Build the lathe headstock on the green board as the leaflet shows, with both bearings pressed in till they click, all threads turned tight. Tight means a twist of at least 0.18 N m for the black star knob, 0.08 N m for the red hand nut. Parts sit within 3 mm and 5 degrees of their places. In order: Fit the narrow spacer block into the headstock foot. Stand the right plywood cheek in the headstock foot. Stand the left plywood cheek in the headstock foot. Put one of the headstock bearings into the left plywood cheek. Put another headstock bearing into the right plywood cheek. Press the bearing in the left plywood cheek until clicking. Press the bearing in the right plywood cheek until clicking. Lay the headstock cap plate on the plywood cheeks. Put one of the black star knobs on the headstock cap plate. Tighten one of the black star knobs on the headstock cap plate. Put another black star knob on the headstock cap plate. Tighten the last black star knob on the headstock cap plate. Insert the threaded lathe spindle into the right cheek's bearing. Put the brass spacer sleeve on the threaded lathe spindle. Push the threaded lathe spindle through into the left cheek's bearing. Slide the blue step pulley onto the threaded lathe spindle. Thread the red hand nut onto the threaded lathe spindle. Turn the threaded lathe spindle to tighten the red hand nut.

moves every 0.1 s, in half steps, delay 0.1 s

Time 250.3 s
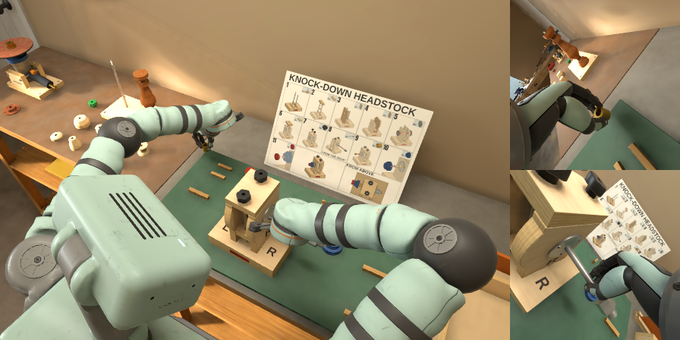C547 R521694376500600500533500594007t514533603i518554606m504551606e561611311 L458713469500600500577500436015t513474604i520446605m505448606e425644403

R477494511e478496522
R479496510501500498500
R482496509
R485496508
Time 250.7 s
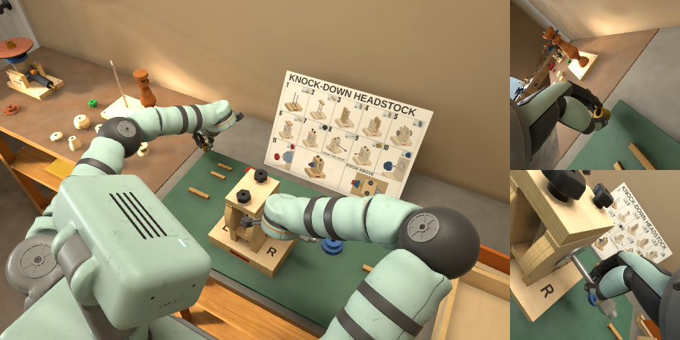C547 R517694378501600499533500594007t514533603i518554606m504551606e557610314 L458713469500600500577500436015t513474604i520446605m505448606e425644403

R486496506
R486496506
R485496508
R486496506 Lt501490498m499507497
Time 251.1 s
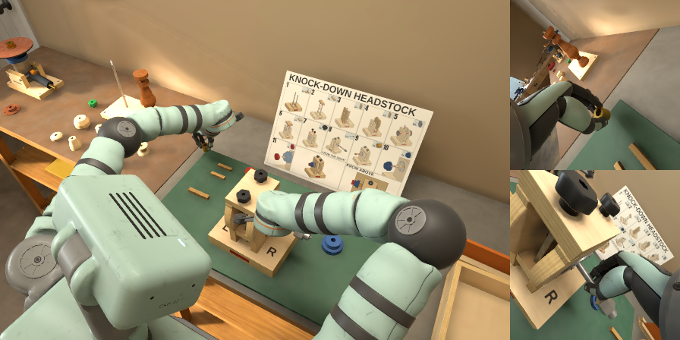C547 R514694381501600500533500594007t514533603i518554606m504551606e554610317 L458713469500600500577500436015t513474604i520446605m505448606e425644403

R489496504
R493494501
hold
hold
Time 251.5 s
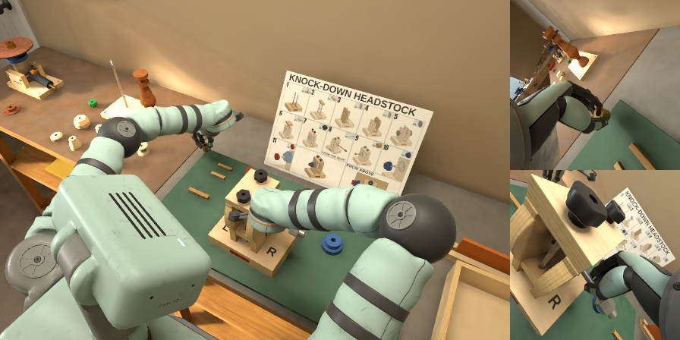C547 R511694382501600499533500594007t514533603i518554606m504551606e552610319 L458713469500600500577500436015t514475604i520446605m504449606e425644403

hold
hold
R501498498t500508497i500497499m500495498
Rt500503499i500499500m500498499
Rt500499500i500501500m500501500
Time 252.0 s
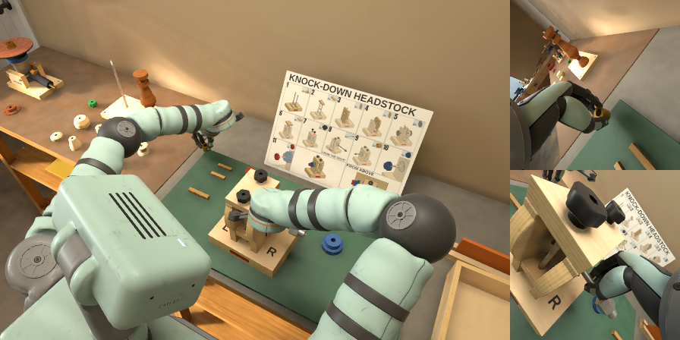C547 R512694382501600500533500594007t514533603i518554606m503551606e552610319 L458713469500600500577500436015t514475604i520446605m504449606e425643403

Rt500499500i500502500
Rt500498500i500502500m500502500
Rt500498500i500503500m500503500
Rt500493500i500505500m500506500
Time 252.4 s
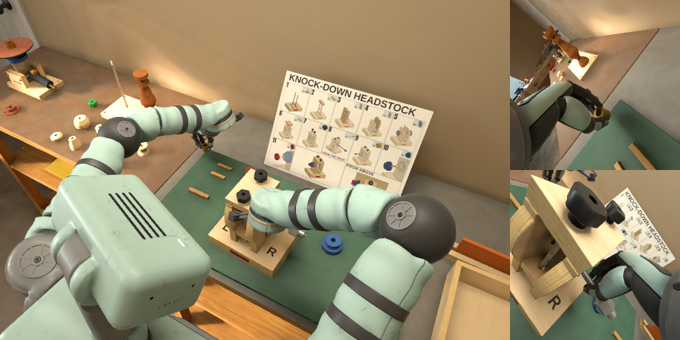C547 R512694382501600500533500594011t514531604i518556606m503553606e552610319 L458713469500600500577500436015t514475604i520446605m504449606e425644403

Rt499485500i501509499m501510499
Rt499483500i501510499m501512499
Rt499487501i502506500m501509500 Lt500490497m501505498
Ri501503500m501505500
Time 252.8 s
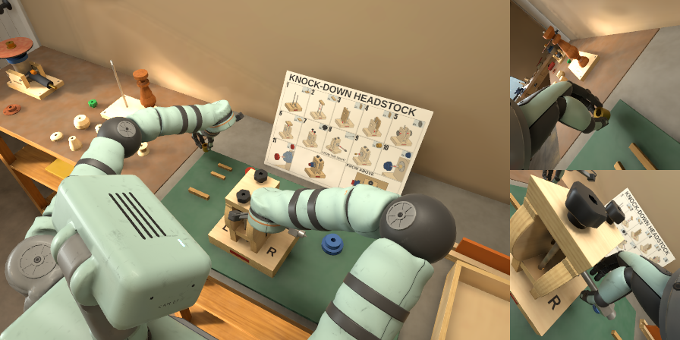C547 R512694382501600500533500594036t513517604i519566605m504564605e552610319 L458713469500600500577500436015t514475604i520446605m504449606e425644403

Ri501500500
Rt500499500
hold
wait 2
R505498494504502515500 Lt500489496m499506497
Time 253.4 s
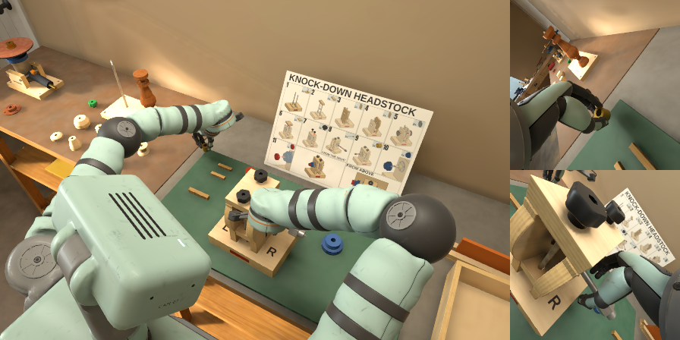C547 R512694382501600500533500594042t513512605i520567605m505567605e552610319 L458713469500600500577500436015t513475604i520446605m506448606e425644403

R512498490507506535500 Lt500488496
R520498488511510550500
R525500486513512563500
R525502486514514570500 Li499506498
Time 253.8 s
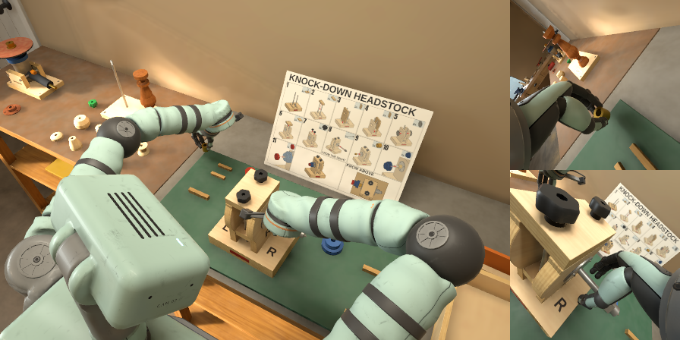C547 R513694381478597505537504593042t513512605i520567605m505567605e564617312 L457713469500600500577500436014t513475604i520446605m505448605e425644403

R525502486516514571500
R523504485516514571500
R521504486516514571500
R518506487516512571500
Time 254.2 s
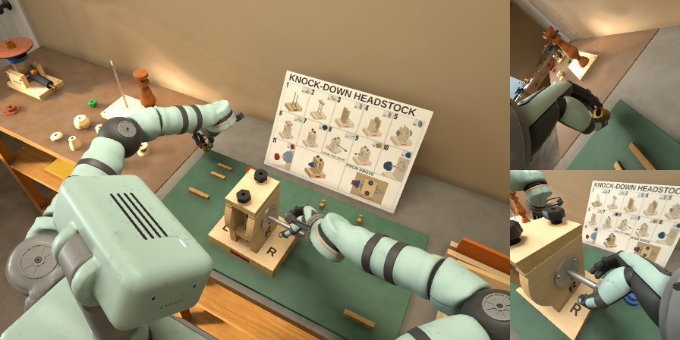C547 R517694379438576517541514590042t513512605i520567605m505567605e580635295 L458713469500600500577500436014t513475604i520447605m505448605e425644403

R518508487514512570500
R518508487514514570500
R515508488515514568500
R513506488514512556500
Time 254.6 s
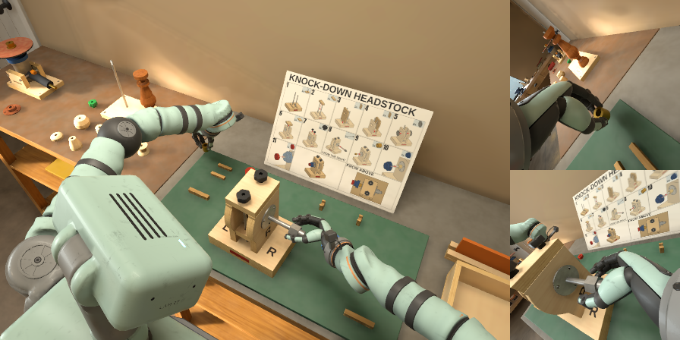C547 R521695377409526532539528588042t513512605i520567605m505567605e586657280 L458713469500600500577500436014t513475604i520447605m505448605e425644403

R508504493510510543500
R502500496505506525500
R498498499
hold
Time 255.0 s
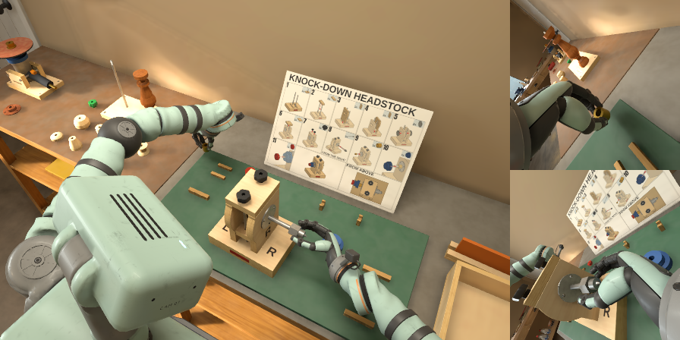C547 R523695375408495539535534587042t513512605i520567605m505567605e584674272 L458713469500600500577500436014t513475604i520447605m505448605e425644403

hold
hold
hold
R496498498
R494498499
